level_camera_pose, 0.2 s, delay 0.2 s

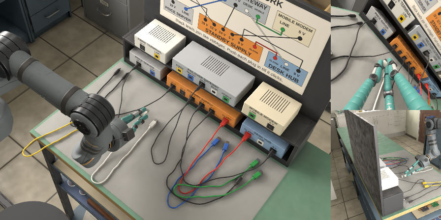R -40 1207 894, 53 35 77, 20 -94 29, 16. Base. Camera 1257, 3 80 60, 100 -4 0
R490802473553535577520406529016 B500500500

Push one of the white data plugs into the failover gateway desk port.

R490798473553534578520406528000
